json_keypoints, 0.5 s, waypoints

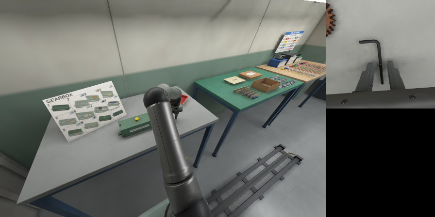R 570 -264 24, 0 0 -100, -17 -99 0, 24. Base. Camera 10 111 651, 70 -35 -62, -45 -90 0
{"arm": {"points": [569.6, -264.0, 143.7, 573.5, -242.1, 23.8, 566.1, -285.2, 23.6]}, "base": [0.0, 0.0, 0.000]}

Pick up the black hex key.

{"arm": {"points": [569.0, -263.0, 133.4, 571.2, -252.5, 13.4, 567.7, -273.0, 13.4]}}
